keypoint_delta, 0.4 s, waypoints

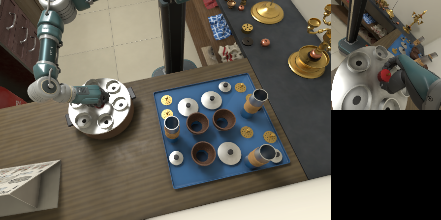R -311 705 376, 1 100 1, 92 -1 40, 33, tips 13 22 124, 24 69 125, 7 71 125, -10 43 56, -22 41 51. Base. Camera 811, -5 90 43, 100 5 0

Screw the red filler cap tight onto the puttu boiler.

R499503500512499508488500489t511534488i497482494m499481493r500500500l500500500 B500500500
